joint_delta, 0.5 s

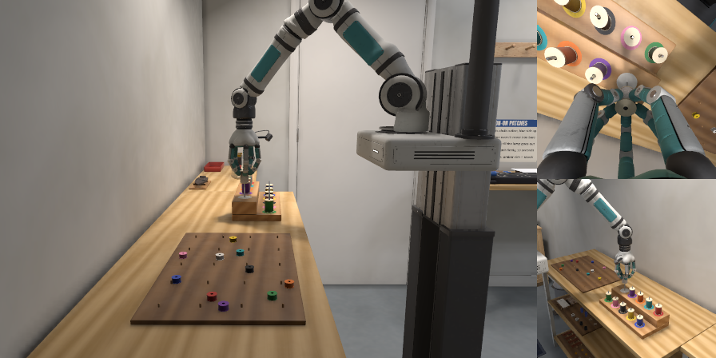R joints 28 34 105 0 41 -91, 527 -242 165, 0 0 -100, 44 90 0, 26, tips 0 -22 147, 19 -7 147, 11 16 146, -13 16 147, -20 -7 146. Torso joints 808. Base. Camera 455 1190 396, -1 -98 -18, -100 1 1

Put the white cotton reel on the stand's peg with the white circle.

R500549497500454500485t499508496i488505493m495490494r507489494l509504495 B500500500
